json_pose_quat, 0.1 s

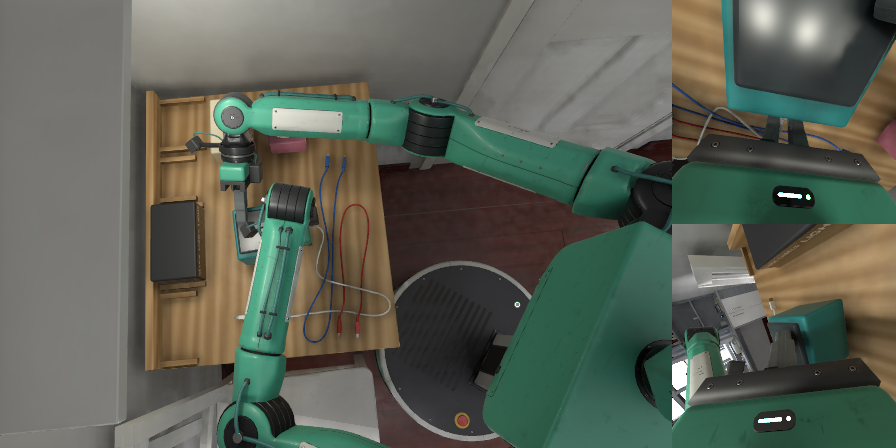R 691 52 116, -37 71 -60, 28 -53 -80, 0. L 586 6 43, 1 0 -100, 65 -76 0, 12. Base. Camera 415 134 977, 11 -19 -98, -87 -50 0
{"right": {"position": [0.691, 0.052, 0.116], "rotation": [0.434, -0.869, -0.214, 0.107], "gripper": 0.000}, "left": {"position": [0.586, 0.006, 0.043], "rotation": [0.000, 0.939, 0.345, 0.003], "gripper": 0.012}, "base": [0.000, 0.000, 0.000]}

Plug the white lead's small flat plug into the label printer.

{"right": {"position": [0.690, 0.052, 0.105], "rotation": [0.425, -0.873, -0.211, 0.107]}, "left": {"position": [0.591, 0.009, 0.043], "rotation": [0.000, 0.939, 0.345, 0.002], "gripper": 0.007}}
